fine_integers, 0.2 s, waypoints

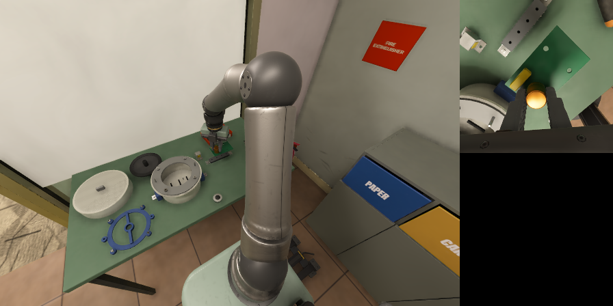R 507 -115 170, -1 0 -100, -69 -73 1, 24. Base. Camera 2 110 723, 59 -34 -73, -50 -86 0
50713,-11452,17022,29158,-11593,-98,2409,0,0,0

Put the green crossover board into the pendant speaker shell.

50701,-11444,17043,29160,-11582,-90,0,98,4114,0
